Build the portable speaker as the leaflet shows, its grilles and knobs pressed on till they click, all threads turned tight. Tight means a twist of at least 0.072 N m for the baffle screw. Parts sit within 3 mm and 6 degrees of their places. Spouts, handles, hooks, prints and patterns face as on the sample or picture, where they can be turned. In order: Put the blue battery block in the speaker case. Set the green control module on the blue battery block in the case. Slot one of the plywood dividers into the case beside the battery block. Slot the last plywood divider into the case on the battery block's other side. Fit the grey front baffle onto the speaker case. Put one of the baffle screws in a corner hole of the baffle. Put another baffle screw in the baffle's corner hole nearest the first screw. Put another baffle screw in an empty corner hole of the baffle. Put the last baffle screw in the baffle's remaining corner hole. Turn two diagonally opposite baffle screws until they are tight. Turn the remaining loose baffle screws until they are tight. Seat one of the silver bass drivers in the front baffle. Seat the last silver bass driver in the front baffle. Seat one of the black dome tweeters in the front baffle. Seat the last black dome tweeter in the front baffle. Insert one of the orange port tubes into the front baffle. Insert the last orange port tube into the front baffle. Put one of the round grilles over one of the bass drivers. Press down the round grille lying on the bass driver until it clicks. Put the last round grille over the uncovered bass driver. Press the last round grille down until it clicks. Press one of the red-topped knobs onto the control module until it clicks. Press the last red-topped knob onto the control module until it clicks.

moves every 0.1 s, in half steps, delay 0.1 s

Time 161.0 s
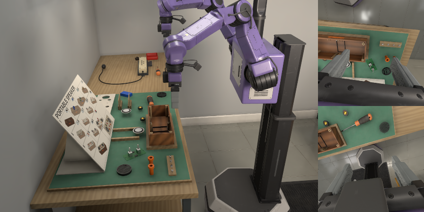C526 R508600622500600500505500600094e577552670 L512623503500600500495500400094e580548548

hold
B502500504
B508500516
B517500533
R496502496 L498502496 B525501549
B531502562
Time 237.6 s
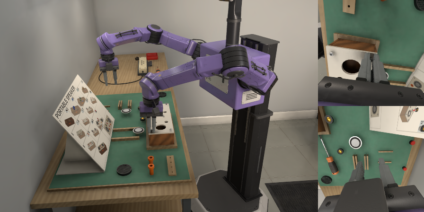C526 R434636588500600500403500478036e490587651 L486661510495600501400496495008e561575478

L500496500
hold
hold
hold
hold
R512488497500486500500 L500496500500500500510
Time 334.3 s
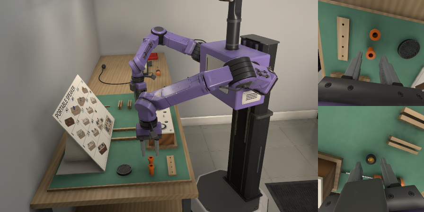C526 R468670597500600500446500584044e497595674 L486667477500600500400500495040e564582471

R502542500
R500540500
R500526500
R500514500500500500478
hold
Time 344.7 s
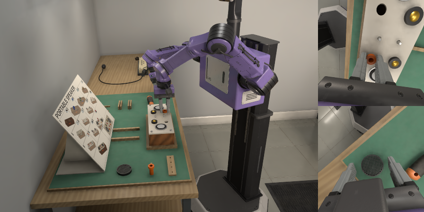C526 R500673645531594485457500410076e547625708 L502661554500600500400500494023e555563505

hold
L500500500500500500510
L500500502500500500508
hold
L502490498
L499472492
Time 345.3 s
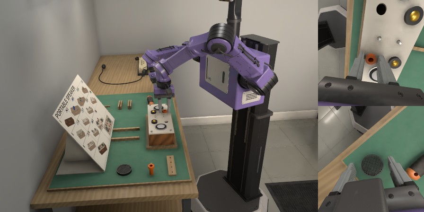C526 R500673645531594485457500410076e547625708 L502661554500600500400500494031e555563505

L495458466
L489452431
L482460389
L475472355500500500509
L470486334e537522407
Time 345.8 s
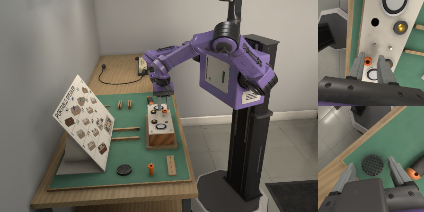C526 R500673645531594485457500410076e547625708 L500653544500600500400500494031e561561496

L469496324e535530407
L469504320e532538411
L468510318e528542422
L468518318e523546430
L468524318498502500500e517550437
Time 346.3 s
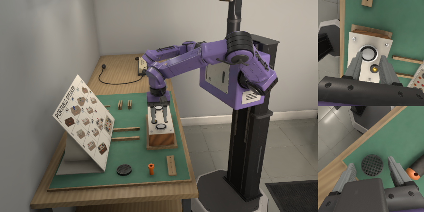C526 R500673645531594485457500410076e547625708 L494653510500600501400500494040e567568479

L471530320e510552445
L471536322e502558452
L472542336e495560460
L475546355
L480548389
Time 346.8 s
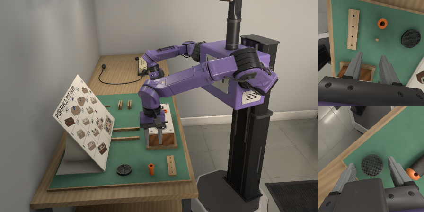C526 R500673645531594485457500410076e547625708 L489659477500600501400500495040e568579470

L486546425498500500500
L491536459
L495522480
hold
hold
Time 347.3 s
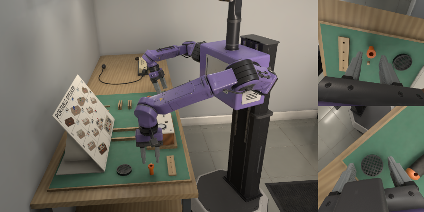C526 R500673645531594485457500410076e547625708 L486666464500600500400500495040e566584469

hold
L500502500
L502512502
L502524502
L502532500
L500532500
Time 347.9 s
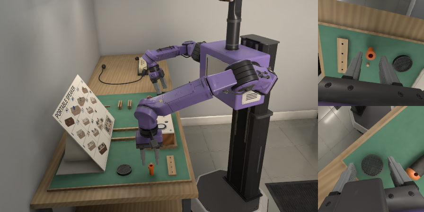C526 R500673645531594485457500410076e547625708 L486669464500600500400500495040e565585468

L500522500
L500512500500500500473
hold
hold
hold
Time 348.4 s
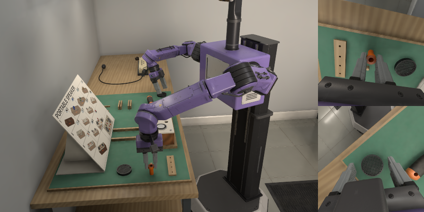C526 R500673645531594485457500410076e547625708 L486672464500600500400500495023e564586468

L500498500
L502482502
L502460506
L508438529
L514424559
L525422596e529442514
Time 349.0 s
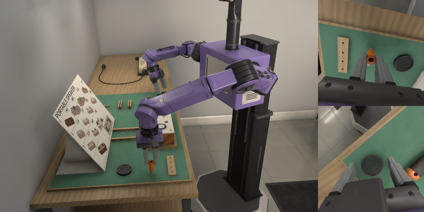C526 R500673645531594485457500410076e547625708 L487665467500600500400500495023e567582469

L533424626e530436522
L539432646e524438528
L542442655
L542450659
L544458661
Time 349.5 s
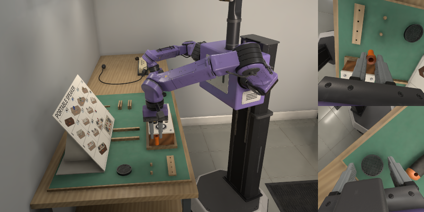C526 R500673645531594485457500410076e547625708 L494652494499600499400499495023e571570475

L544468663502498500500
L544480659
L539494646e484466555
L533508626e477478548
L525520590
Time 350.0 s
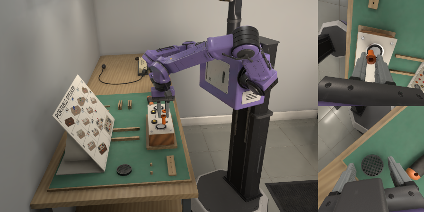C526 R500673645531594485457500410076e547625708 L501648523499600499400499494023e570561486

L516528559
L508524529
hold
hold
hold
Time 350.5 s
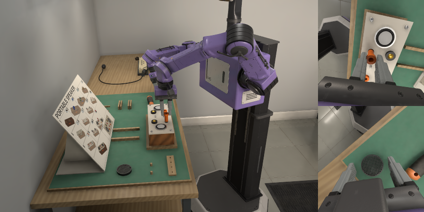C526 R500673645531594485457500410076e547625708 L503652530500600500400500494023e567560489

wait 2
L500504500
L498508500
L498514502
L498516500
L500516500
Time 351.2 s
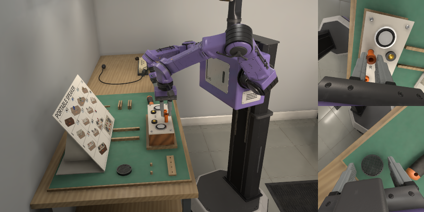C526 R500673645531594485457500410076e547625708 L503653530500600500400500494023e566561489

L500518500
L500520500
L500522500500500498500
L500522500
L500522500
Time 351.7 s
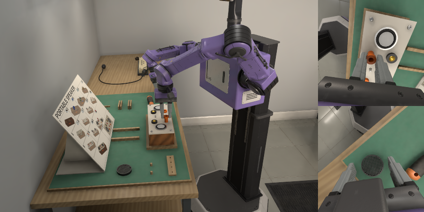C526 R500673645531594485457500410076e547625708 L503656530500600500400500494023e565562489

L500522500
L500522500
L500522500
L500522502
L500522502
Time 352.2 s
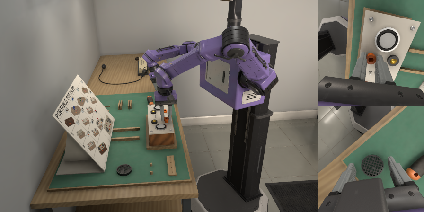C526 R500673645531594485457500410076e547625708 L503659530500600500400500494023e563562490

L500524502
L500524500
L500522500
L498500500
L500500500
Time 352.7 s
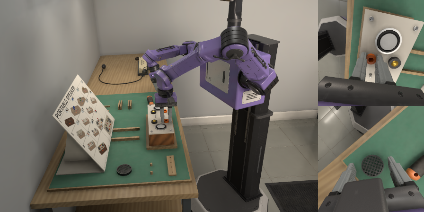C526 R501673645531594485457500410076e547625708 L503661530499600500400499494022e563563490

hold
hold
hold
hold
R500514500 L500500500500500500510
R502526500 L500500500500500500508
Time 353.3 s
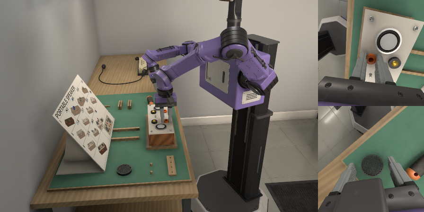C526 R500673645531594485457500410076e547625708 L503660530500600500400500494032e563563490

R502534500
R502532500 L500498500
R500522500 L498482496
R500512500500500500476 L491466489500502500500
L471458462498504502500
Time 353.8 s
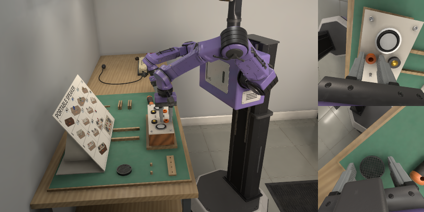C526 R500679645531594485457500410061e547626708 L503659530500600500400500495030e564562490

L449462432494508502500
R500500500 L424478395492514503500
L408494370490516501540
L399512357488518501540e464558471
R500496498500500500490 L395524351488520501524e456568475
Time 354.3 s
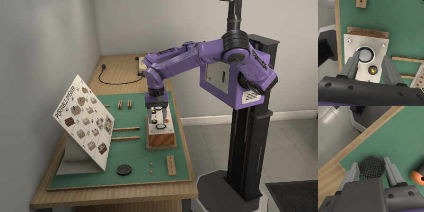C526 R500679645531594485457500410059e547626708 L489654512499600495400499503071e562567485

R500482496 L395534351486520503500e448576480
R499462488500498500500 L395540351486520503500e445584488
R497442462500492500500 L397548355486518503500
R497428430500488502500 L401556359486518501500
R494424394500480502500 L412562374488516501500
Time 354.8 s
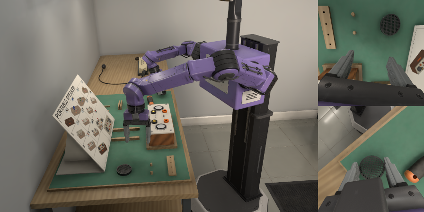C526 R500671641531594486459500409058e543623707 L469662484498599488401500516075e551584483

R492426370500476502500 L426566395490514501500
R491432354500474500500 L446560426492510503500
R493438346500474500500 L467552454
R492444342498472500500 L482534477496504502500
R494450338498472500500
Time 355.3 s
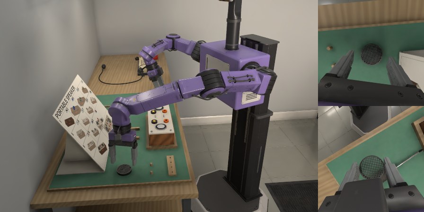C526 R498658614532594493475501403058e514607695 L459673469497599483402500522075e543599487

R492456336498472500500
R492462334498472500500e394424347
R492468334498472498500e410444338
R492476338498472498500
R493488352496474498500
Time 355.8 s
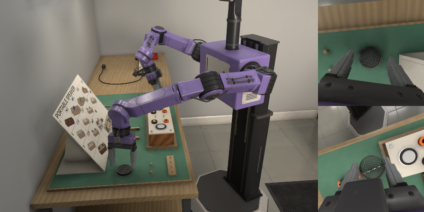C526 R497651580534594500496502400058e493592666 L459673468496598483403500523075e542600487

R495502372496478498500 L500500500
R495514406496484500500
R496524440498490500500
R496522470
hold
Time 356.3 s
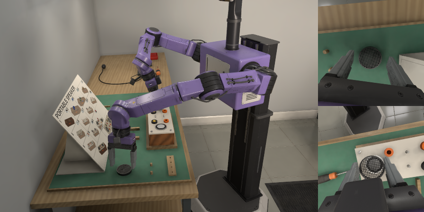C526 R496653565534594502506500400058e488591647 L459673468496598483403500523075e542600487

hold
hold
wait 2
R502504500
R502508500
R502512500
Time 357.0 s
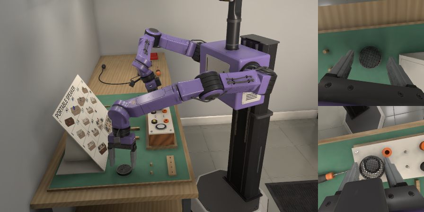C526 R496654565534594502506500400058e488591646 L459673468496598483403500523075e542600487

R502514500
R500514500
R500514500
R500514500
R500516500
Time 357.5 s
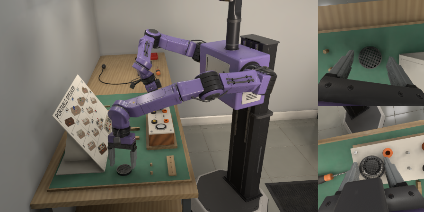C526 R496657565534594502506500400058e487592646 L459673468496598483403500523075e542600487

R500516500
R500514500
R502510500
hold
R500500500
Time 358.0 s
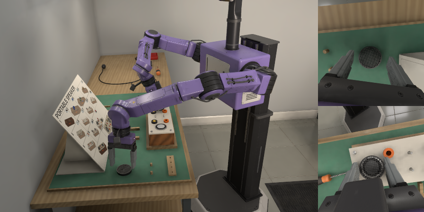C526 R496659565534594502506500400058e487593646 L459673468496598483403500523075e542600487

hold
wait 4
R500500500500500500510
hold
hold
hold
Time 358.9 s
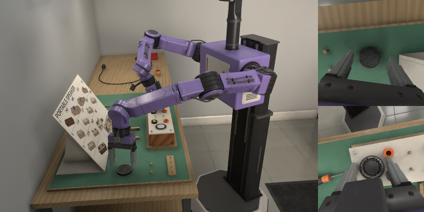C526 R496659565534594502506500400068e487593646 L459673468496598483403500523075e542600487

R502496500
R500486500500500502500
R500480500499500508500
R496484500497500520500
R494492500498500532500
R492500501497500544500
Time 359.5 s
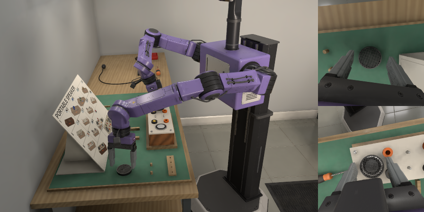C526 R496657565527596501506500400068e488590647 L459673468496598483403500523075e542600487

R490502499497500546500
R492502499497500542500
R494500498498500532500
R496500500499500520500
hold
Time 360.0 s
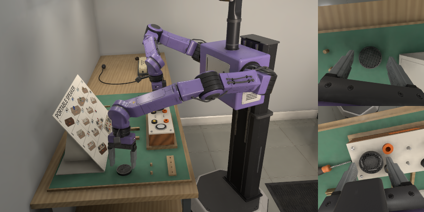C526 R494657565502600500506500400068e490585647 L459673468496598483403500523075e542600487

hold
hold
hold
R500500500500500500460
R500500500500500500460
R500500500500500500460
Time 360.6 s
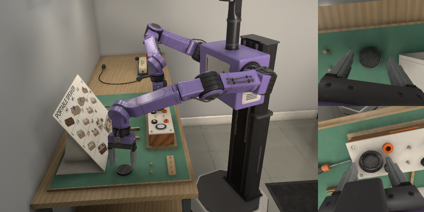C526 R494657565500600500506500400038e490585647 L459673468496598483403500523075e542600487

R500500500500500500472
hold
hold
R500504500
R500518500e494514498
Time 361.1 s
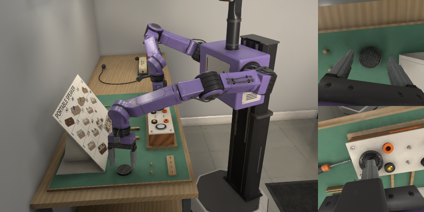C526 R494657565500600500506500400000e490585647 L459673468496598483403500523075e542600487

R500530500e492520497
R502536500
R502534500
hold
R500528500
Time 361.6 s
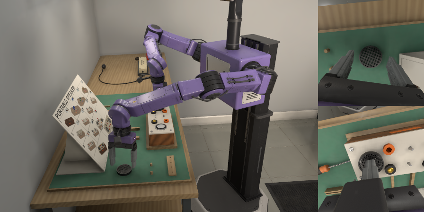C526 R494659565499600499506499400000e489587647 L459673469496598483403500523075e542600487

R500514500
R500502500
R500492500
R500486500
R500484500
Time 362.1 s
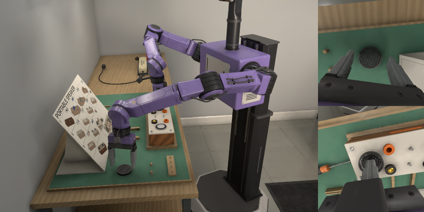C526 R494658565500600500506500400000e490586647 L459674468496598483403500523075e542600487

hold
hold
hold
R500500500
hold
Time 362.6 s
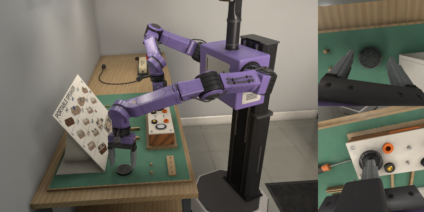C526 R494657565500600500506500400000e490585647 L459673468496598483403500523075e542600487

R500496502500504500500 L500504500
R496484506500516500500 L502518500
R491472513500536500500e511480513 L502530500
R485466519500562500500e516472521 L502534500
R480466528500586500500e522466526 L500530500
R476468534500604500500e526462530
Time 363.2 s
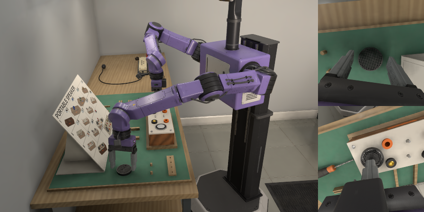C526 R493653566500600500486500401000e492581650 L459677468496598483403500523075e542602488

R473470536500614500500e530460530 L500510502500500500476
R473474538500618500500e532460528
R471478538500620500500e532460526
R471482538500620500500e532462524
R471484538500620500500e532462522
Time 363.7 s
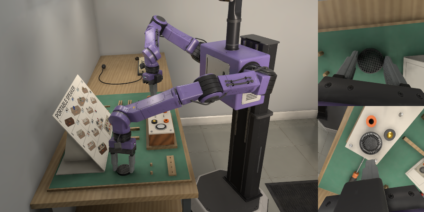C526 R488648573500600500421500438000e498574655 L459679468496598483403500523058e541603488

R471486538500620500500e534464520
R471490538502620500500e533466516 L502492502500500500490
R473494538502620500500e533468512 L504472504
R473498536500614500500 L513446517
R476502532500602500500 L533420544500502500500
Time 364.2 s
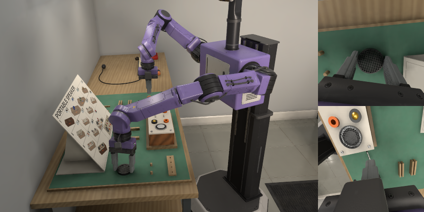C526 R482646581500600500401500513000e504567659 L459677469496598483403500523058e542600487

R482508527500584500500 L558408574500504500500
R488514521500562500500 L580406600500506500500
R491516515500540500500 L595412619502508498500
R495514508500522500500 L602422629502508498500e572390495
L606432635502510498500e568404503
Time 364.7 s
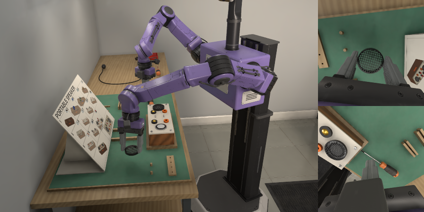C526 R479648585500600500419500558000e507564659 L471661484495598483403499526058e554578484

L609442638500510498500e563414511
L606456635500508498500
L597472623500508498500
L582492602
L558512574502504498500
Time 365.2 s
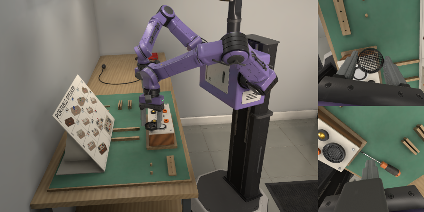C526 R478649586500600500420500560000e507564659 L490651510494598483405499531058e564563487

L537522545
L518520523502502498500
L509512509
hold
hold
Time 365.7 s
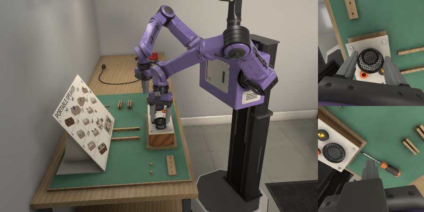C526 R478649585500600500420500560000e507564659 L496654517495599484406500533058e564562489

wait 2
L500502500
L500506500
L500510500
L500514500
L500514500
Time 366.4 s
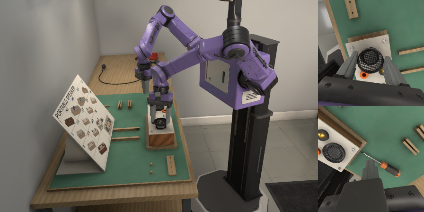C526 R478649586500600500420500560000e507564659 L496655518495599484406500533058e564562489

L500514500
L500514500
L500514500
L500516500
L500516500
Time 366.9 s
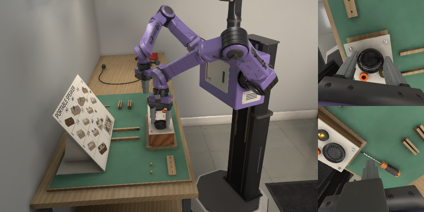C526 R478649585500600500420500560000e507564659 L496658518495599484406500533058e563563489

L500514498
hold
hold
L500500500
hold
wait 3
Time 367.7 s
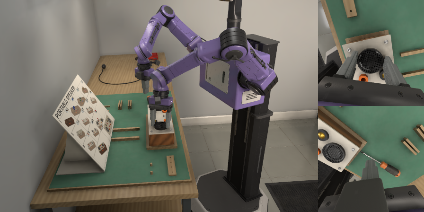C526 R478649586500600500420500560000e507564659 L496659517495598484406500533058e562564489

hold
L500500500500500500510
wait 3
L502496500
L502486500
L502480502506500500500
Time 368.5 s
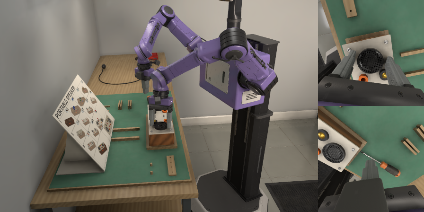C526 R478649586500600500420500560000e507564659 L496659517495598484406500533068e562564489

L502482504516500495500
L502490506523500492500
L502496506527500490500
L500500506523500492500
L500500504516500495500
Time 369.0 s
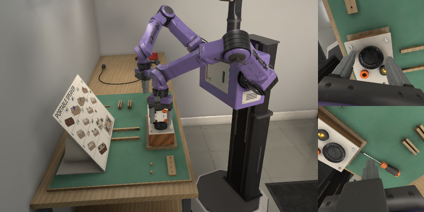C526 R478649585500600500420500560000e507564659 L497657518498600495406500533068e564566484

hold
hold
hold
L500500500500500500460
L500500500500500500460
